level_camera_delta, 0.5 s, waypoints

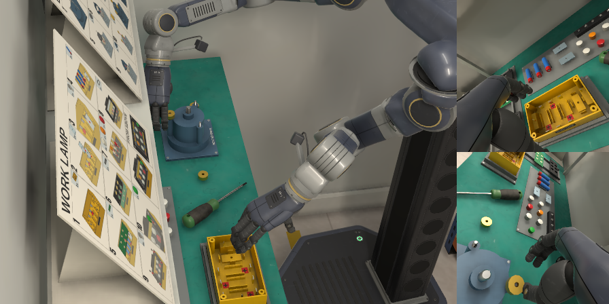R -124 1264 1386, 0 100 0, -8 0 -100, 29, tips 11 25 124, 23 69 125, 6 69 125, -10 40 66, -21 39 59. L 108 1207 986, 0 100 0, 96 0 27, 96, tips 15 12 123, 21 -106 124, 4 -106 125, -13 -107 122, -28 -104 102. Base. Camera 2146, 2 70 71, 100 -3 0

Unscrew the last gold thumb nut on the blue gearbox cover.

R520500492499501500497t507503500i500499500m500500500r500499500l500500500 L501500500500500500500 B500500500
